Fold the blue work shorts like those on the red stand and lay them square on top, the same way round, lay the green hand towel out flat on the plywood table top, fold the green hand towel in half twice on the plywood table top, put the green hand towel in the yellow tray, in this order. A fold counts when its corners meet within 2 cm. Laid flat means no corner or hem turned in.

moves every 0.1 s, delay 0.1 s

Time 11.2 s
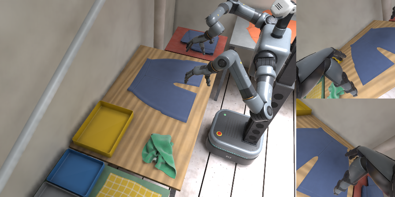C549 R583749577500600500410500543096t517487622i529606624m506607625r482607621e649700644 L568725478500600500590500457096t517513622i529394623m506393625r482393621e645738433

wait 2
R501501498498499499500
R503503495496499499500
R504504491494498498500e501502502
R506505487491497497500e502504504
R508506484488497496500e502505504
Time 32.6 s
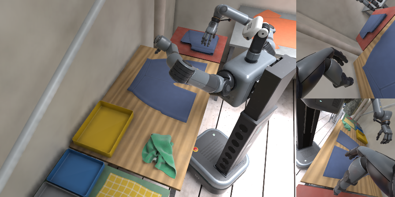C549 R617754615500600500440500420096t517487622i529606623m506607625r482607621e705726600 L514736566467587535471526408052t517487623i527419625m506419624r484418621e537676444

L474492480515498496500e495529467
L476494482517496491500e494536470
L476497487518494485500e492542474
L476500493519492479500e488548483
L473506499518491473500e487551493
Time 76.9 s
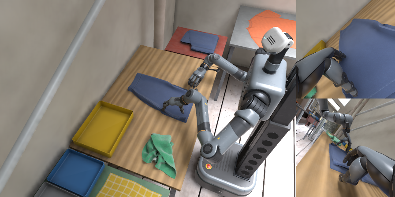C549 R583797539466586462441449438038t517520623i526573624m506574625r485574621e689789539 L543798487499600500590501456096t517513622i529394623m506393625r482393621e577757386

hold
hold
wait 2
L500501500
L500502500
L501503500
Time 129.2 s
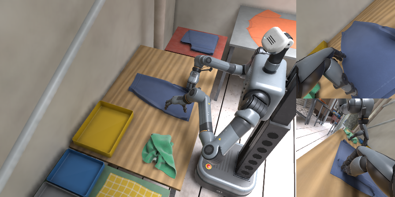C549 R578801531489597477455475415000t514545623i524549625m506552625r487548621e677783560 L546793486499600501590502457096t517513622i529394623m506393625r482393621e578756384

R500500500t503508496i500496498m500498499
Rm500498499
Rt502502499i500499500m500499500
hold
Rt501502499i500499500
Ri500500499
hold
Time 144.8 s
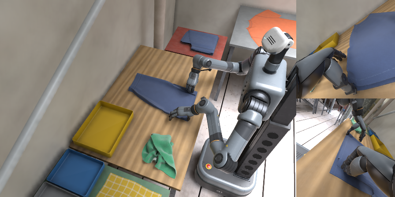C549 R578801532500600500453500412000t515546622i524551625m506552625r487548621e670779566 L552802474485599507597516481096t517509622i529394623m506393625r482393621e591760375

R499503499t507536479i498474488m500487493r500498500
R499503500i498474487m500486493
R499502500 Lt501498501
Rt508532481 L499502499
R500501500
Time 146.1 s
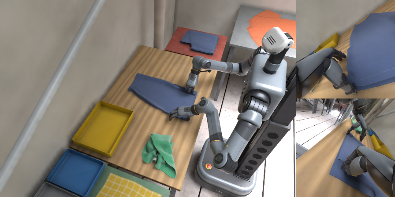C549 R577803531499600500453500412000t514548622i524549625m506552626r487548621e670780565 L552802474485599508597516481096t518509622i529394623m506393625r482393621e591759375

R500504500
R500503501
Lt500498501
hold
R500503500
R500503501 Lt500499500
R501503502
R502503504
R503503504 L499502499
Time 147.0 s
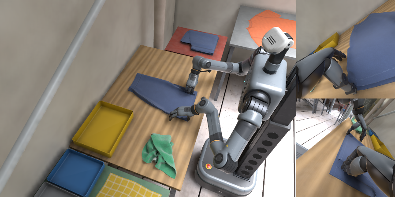C549 R578803531499600500453500412000t514548621i524549625m506552626r487548621e670780565 L552802474485599508597516481096t517509622i529394623m506393625r482393621e591760375

R504503505
R504503505 L499503500
R503503504
R503503504
R503503504
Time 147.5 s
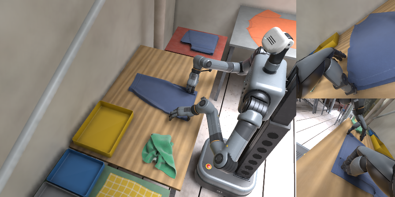C549 R579803532499600500453500412000t514549621i524549625m506553626r487548621e672779566 L552802473485599508597516481096t518509622i529394623m506393625r482393621e591760375

R503503505
R503503505
R504503505
R504503505
R503503504
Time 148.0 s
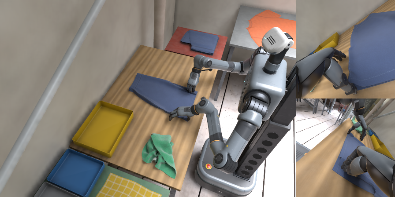C549 R580803534499600500453500412000t514549621i524549625m506553626r487548621e673779566 L552802473485599508597516481096t518509622i529394623m506393625r482393621e591760375

R503503504
R503503504 Lt499498501
R503503504
hold
Lt499499500
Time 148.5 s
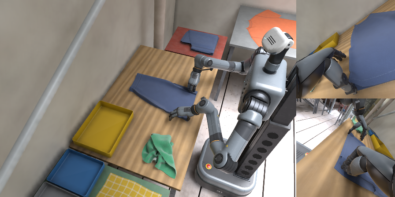C549 R581803535499600500453499412000t514549621i524549625m506553626r487548621e675779567 L552802474485599508597516481096t518509622i529394623m506393625r482393621e591760375

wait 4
L499502499
hold
L500503500
L500503500
hold
Lt499496502i500501500m500501500r500501500
R501500502t507524487i499484492m500491494r500504501 L500501499t499486503i499506502m500506500r501507500
R501497502t504498498i501506500m500509500r499515501 L502498498t499483501i499511501m500512500r501512500
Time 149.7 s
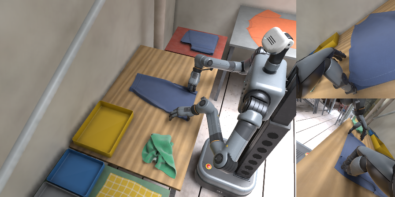C549 R582803535499600500453500412000t514549621i524549625m506553626r487548621e675779567 L552802474485599508597516481096t517508623i529395624m506394625r482394621e591760375

R500493501500504500500t501475503i502522501m500523501r498525502 L502496498499501501500t499487500i499515501m500512500r501511500
R499491499500509500500t500468503i502525500m500519500r498524499 L501493500499503500500t500492499m500512500r501511500
R499491498500512500500t502471503m500514499 L501490501499504499500t500495500i499510500m500512500r501511500
R500491498500514500500i501511499m500507498r499508498 L501490501498505499500t500492500i499511500m500512500r501511500
R500492498500515500500m500505499 L501491502498505499500t500497500i499506500m500507500
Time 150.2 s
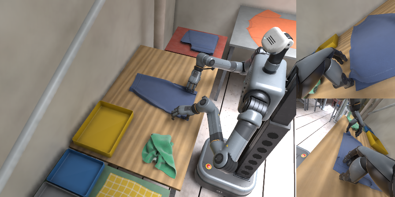C549 R582800535500600500441500419040t516519624i526576625m506575625r485576621e676779566 L553799473486599507596515477061t517491624i527413625m506413625r484413621e590758374

R499493497500515499500 L501492503499505499500t501486499i500503500m500501500
R499495497500515499500 L501493503499505498500t500499500i500502500m500503500r500502500
R500496496500515500500 L501495503498505498500t500494499i500505499m500504499r501507500
R500497496500515500500 L501497503498505498500t500503500i500500499m500501500r500505500e502504501
R500497497501515500500 L501498503499505499500t500502500i500501500m500501500r500502500e507509502
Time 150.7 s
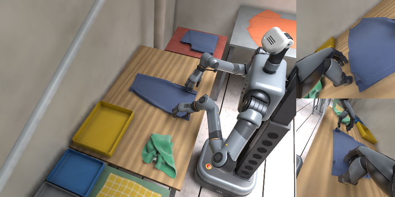C549 R581796534501600500421500439047t517515624i526579625m506579624r485579621e679781563 L553795475489599504594511467044t517482623i526422625m506421624r485421621e588755373

R500497498501516500500 L502499503499504498500m500501500e507510503
R500497497500515500500 L502498503499504498500e505509504
R499498497500515500500 L502499504499504498500m500501500e504509504
R499498497500515500500 L503499504499504499500e504509504
R500498498500515500500 L503499504499504499500e504509505
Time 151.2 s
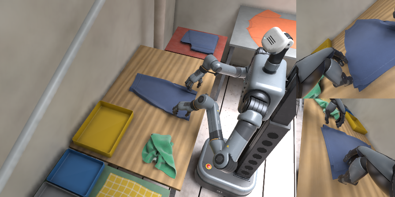C549 R581795532501600500407501464047t517515624i526579625m506579624r485579621e681784557 L554794476493600503591508460046t517484623i526421625m506421624r485422621e591760375

R500498498501515500500 L503499504499504498500e504509505
R500499497501515500500 L504500504499504498500e503508505
R499499497500515500500 L504500504499504498500e502506505
R499499497500515500500 L504499505499504498500e500505505
R500499497500515500500 L504499505499504498500e499504505
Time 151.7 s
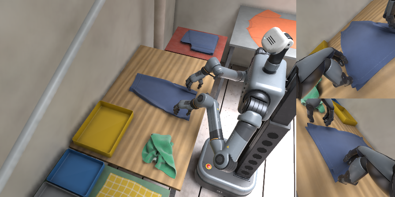C549 R581794531501600500400501492047t517515624i526579625m506579624r485579621e681787552 L556794479496600502588504453046t517484623i526421625m506422624r485422621e593764377

R500500497500514500500 L504500505499503499500e499504505
R500500498501513500500 L504500505499503499500e498503504
R500500498501510500500 L503500504499503499500
R500500498500507500500 L502500502499502499500
R499499499500504500500 L502500501
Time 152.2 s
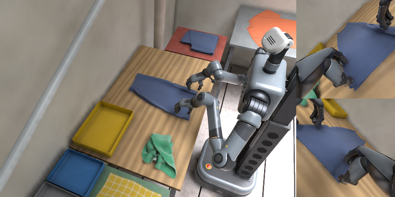C549 R581794530501600501401501515047t517515624i526579625m506579624r485579621e680789546 L558794481498600500585501447046t517484623i526421625m506422624r485422621e592766380

R500500500500502500500
R500500500
hold
Rt500504499i500499500m500499500r500499500 Lt500499500i500501500m500501500r500502500
R500500499m500499500r500496500 L501500500m500501500r500504500e506506502
R500501497t500511499i500496500m500498500 L504501500t501488498i500506499m500503499e514514505
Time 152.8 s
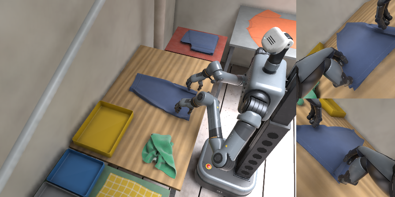C549 R580794530501600500402501518046t517516624i526579625m506578624r485579621e679789545 L559794481499600500585501447046t517484623i526422625m506422624r485422621e591766380

R501502494500499501500t500501500i500497500m500497500 L507502501501500500500t500497500i500503500m500503500e523521509
R501502492t500505500i500496500 L510503500t500492499i500505499m500503500e531526512
R501503491501500502500t500496500i500499500m500498500 L511504499500500501500t499503501i500500501m500499501e534524512
R500506490501500502500i500499500 L512506500500500501500m500501500e532519509
R500508492501499502500 L510508500501499502500i500499500e524510504
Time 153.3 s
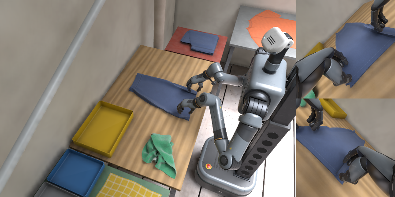C549 R580795526499600501402499517036t517522623i526574625m506575624r485575621e680789544 L563795481498600501585502447034t517477623i526427624m506425624r485426621e604777385

R500510493500499502500 L508511500e516504497
R501511496500499502500 L505512499
R501511498 L502511500
R500509500 L500509500
R499507500 L500507500
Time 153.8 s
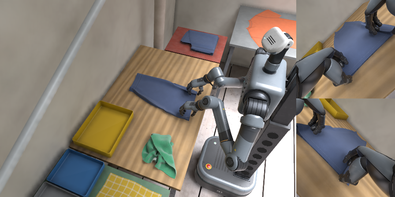C549 R581800523496600502401496516039t517519623i526574625m506575624r485575621e685789544 L566800481497600502585504448038t516480624i526426624m506426624r485426621e613779384

R500505500 L500504500
hold
hold
hold
R500502501 L500502500
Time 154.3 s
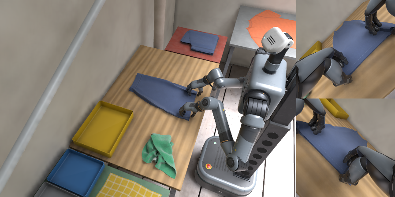C549 R580802523496600502401496516039t517519623i526574625m506575624r485575621e686788544 L566802481497600502585504448038t516480624i526426624m506426624r485426621e613779384

R500504500 L500505500
R500506500 L500507500
R500507500 L500507500
R500507501 L500507499500500500500i500499501
L500506499m500499501
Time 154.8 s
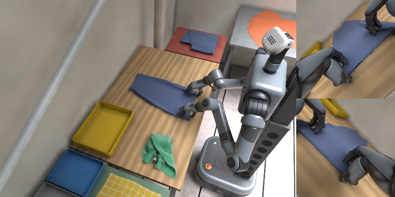C549 R580804523495600502401495516039t517519623i526574625m506574624r485575621e687788544 L566803481496600502585505448037t516480623i526426624m506426624r485426621e614779384

R499505500 L500505500
hold
R500504500t499501501 Lt501501500
Rm500500501 L500504500t501501500
Lm500499501
Ri500501500
hold
